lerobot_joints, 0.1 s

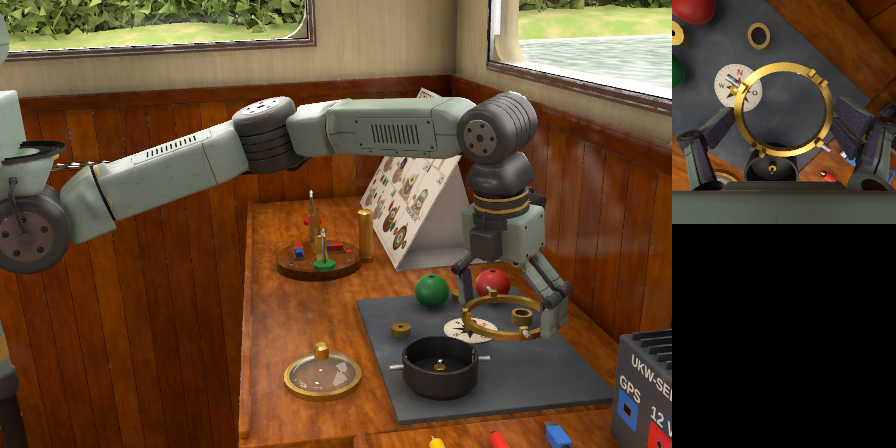R joints -8 105 91 67 84 94 -88, 822 -260 886, 14 6 -99, 49 -87 1, 114. Torso joints 579. Base. Camera 437 -937 1266, 22 92 -32, 97 -25 -4
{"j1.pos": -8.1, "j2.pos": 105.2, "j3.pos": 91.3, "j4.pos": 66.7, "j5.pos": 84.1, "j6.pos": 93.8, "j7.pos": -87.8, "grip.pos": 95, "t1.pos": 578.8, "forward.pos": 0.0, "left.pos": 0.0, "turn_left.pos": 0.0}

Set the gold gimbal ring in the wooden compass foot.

{"j1.pos": -18.0, "j2.pos": 107.0, "j3.pos": 88.6, "j4.pos": 77.2, "j5.pos": 81.8, "j6.pos": 94.7, "j7.pos": -88.9, "grip.pos": 87, "t1.pos": 578.8, "forward.pos": 0.0, "left.pos": 0.0, "turn_left.pos": 0.0}
